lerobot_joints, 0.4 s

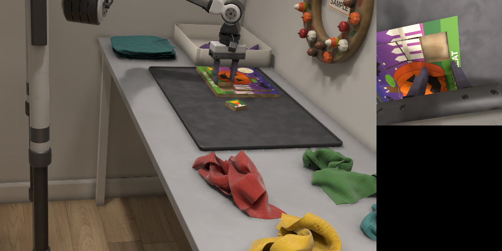R joints -68 98 103 101 85 76 57, 722 166 39, 0 0 -100, -100 -3 0, 47. Torso joints 588. Base. Camera 53 -1532 663, 29 87 -41, 96 -27 11
{"j1.pos": -68.1, "j2.pos": 97.6, "j3.pos": 103.1, "j4.pos": 101.1, "j5.pos": 84.7, "j6.pos": 75.7, "j7.pos": 57.2, "grip.pos": 43, "t1.pos": 588.4, "forward.pos": 0.0, "left.pos": 0.0, "turn_left.pos": 0.0}

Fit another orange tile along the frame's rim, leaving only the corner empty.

{"j1.pos": -68.1, "j2.pos": 97.5, "j3.pos": 103.3, "j4.pos": 101.0, "j5.pos": 84.8, "j6.pos": 75.6, "j7.pos": 57.1, "grip.pos": 55, "t1.pos": 588.4, "forward.pos": 0.0, "left.pos": 0.0, "turn_left.pos": 0.0}
